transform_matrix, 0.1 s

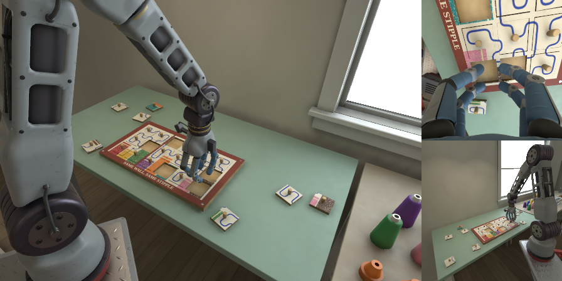R 424 -361 62, 1 1 -100, 46 -89 0, 24, tips 18 -20 147, 18 20 146, -18 20 146, -18 -20 147. Base. Camera -123 -160 604, 74 -32 -59, -39 -92 1
matrix: 0.886 0.464 0.006 0.424 0.464 -0.886 0.006 -0.361 0.009 -0.003 -1.000 0.062; gripper: 0.024; thumb: 0.018 -0.020 0.147; index: 0.018 0.020 0.146; middle: -0.018 0.020 0.146; ring: -0.018 -0.020 0.147
base: 0.000 0.000 0.000

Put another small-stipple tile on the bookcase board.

matrix: 0.908 0.418 -0.001 0.361 0.418 -0.908 0.003 -0.371 0.000 -0.003 -1.000 0.061; index: 0.018 0.021 0.146; middle: -0.018 0.019 0.146
